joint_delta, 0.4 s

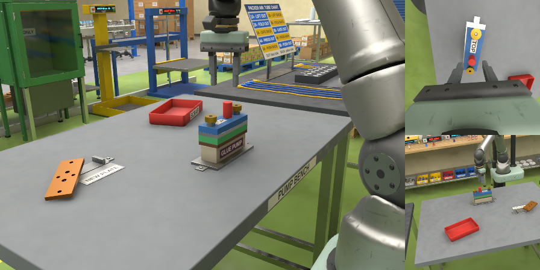R joints 28 29 -12 82 6 70 36, 499 -329 201, -1 0 -100, 97 23 0, 46. Torso joints 498. Base. Camera 6 487 383, 54 -78 -32, -83 -56 -1

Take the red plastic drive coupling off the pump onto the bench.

R478550476452523503640500
